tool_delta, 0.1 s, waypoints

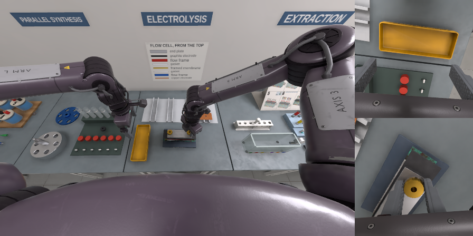R 68 602 290, 0 100 0, 58 0 -81, 29. L -214 491 275, 0 100 0, 6 0 -100, 110. Base. Head 0 57. Camera 1547, 0 84 54, 100 0 0

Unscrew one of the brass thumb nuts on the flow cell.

R501500500500500456471 L500500500500500500500 B500500500 E503495
